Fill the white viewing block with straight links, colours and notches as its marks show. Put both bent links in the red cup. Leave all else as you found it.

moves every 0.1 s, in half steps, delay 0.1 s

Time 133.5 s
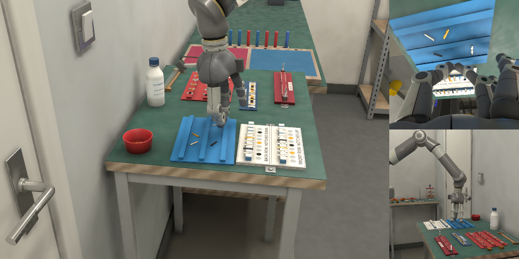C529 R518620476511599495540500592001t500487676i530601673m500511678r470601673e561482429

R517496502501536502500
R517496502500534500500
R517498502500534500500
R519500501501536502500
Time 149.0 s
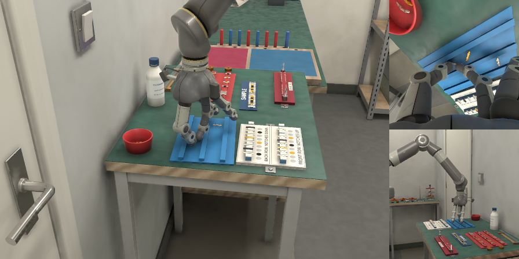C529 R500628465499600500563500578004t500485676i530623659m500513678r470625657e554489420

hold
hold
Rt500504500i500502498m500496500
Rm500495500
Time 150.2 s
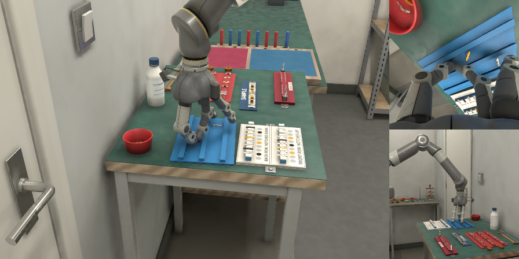C529 R500628465500600500563500578001t500486676i530613667m500510678r470616664e554489420

Ri500499500r500492505
R500496500r500492505
R500484500
R504470502500504500500r500494503
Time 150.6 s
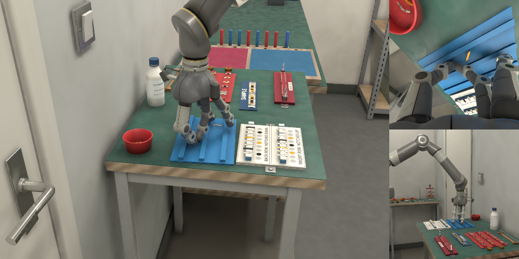C529 R500627465500600500563500578001t500486676i530606672m500510678r470606671e555488420

R518464508500516500500
R534466515500526500500e522470499
R544476523500532500500e521472504
R551488528499534498500
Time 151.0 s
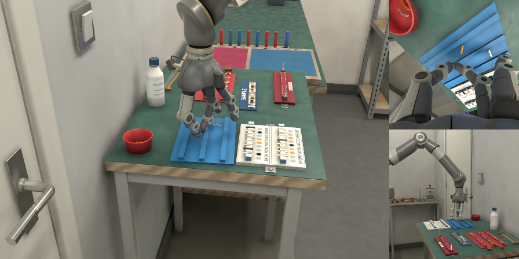C529 R505620468499600500573500568001t500486676i530605672m500510678r470601673e559482419

R556498528499534498500
R556500528500534500500
R556500528500534500500
R556500528500532500500
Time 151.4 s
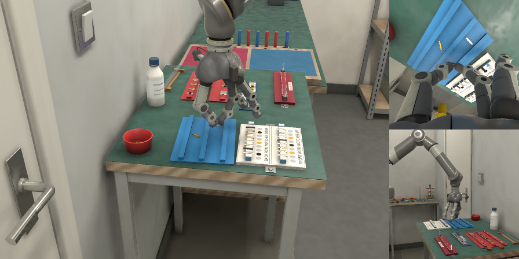C529 R517619474499600500588500547001t500486676i530605672m500510678r470601673e562479421

R554500529500532500500
R556500528501534497500
R556502528501534497500
R552504525500532500500
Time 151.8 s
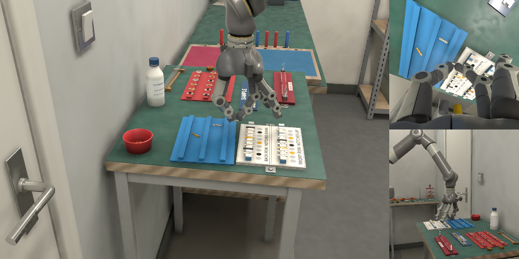C529 R529619480500600500597500523001t500486676i530605672m500510678r470601673e564477423

R543508521500524500500
R530512515500516500500
R516510507
hold
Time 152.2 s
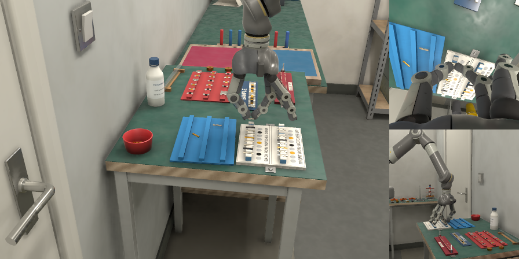C529 R537621484500600500600500506001t500486676i530605672m500510678r470601673e564477426

hold
hold
R499508494
R499516491
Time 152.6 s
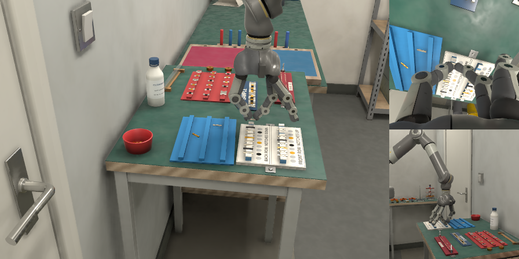C529 R537622484500600500600500506001t500486676i530605672m500510678r470601673e564477425

R499514494
R499508498
R500504500
hold
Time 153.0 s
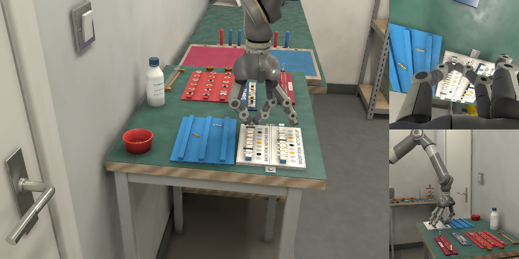C529 R537624483500600500600500506001t500486676i530605672m500510678r470601673e563479426

hold
Ri500506496
Rt500503498i500509494m500495497r500506497
Rt500500499i500515489m500500499r500515491
Rt500498500i500512491m500504500r500516490
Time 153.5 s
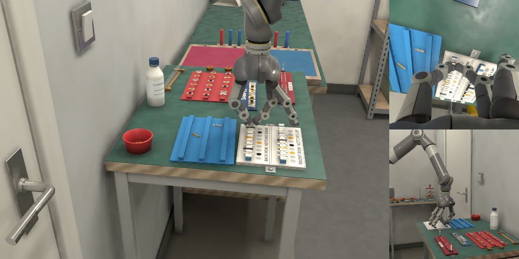C529 R537624483500600500600500506001t500486676i530613667m500511678r470607670e563479426

Rt500497500i500506495r500516489
Ri500505495r500512491
Ri500506494
hold
